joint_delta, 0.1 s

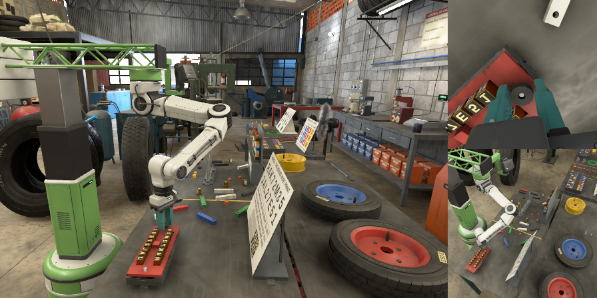R joints 15 86 117 105 -78 -65 86, 490 -357 69, 0 0 -100, 50 87 0, 31. Torso joints 504. Base. Camera 749 -1230 588, -5 97 -25, 100 5 1

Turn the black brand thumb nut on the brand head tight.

R487478479501515473242500
